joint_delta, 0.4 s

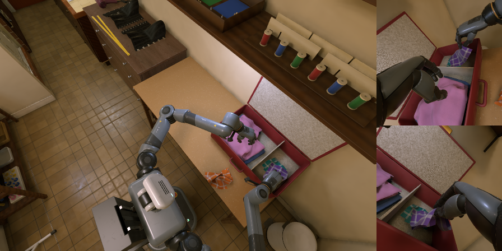R joints 60 74 -68 116 14 -48 84, 676 -171 163, 52 5 -85, 85 10 52, 0, tips 16 40 125, 24 52 125, 6 50 125, -14 44 56. L joints 78 60 -55 105 81 -64 26, 633 56 238, 6 -8 -100, -78 62 -10, 34, tips 17 -21 123, 26 -72 125, 6 -72 125, -13 -40 66. Torso joints 519. Base. Camera 132 -132 1218, 24 40 -88, 86 -51 0

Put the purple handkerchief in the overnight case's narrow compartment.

R500522491533539489492500t503521492i499488495m500491496r500500500 L500500500500500500500499t500500500i500500500m500500500r500500500 B500500500
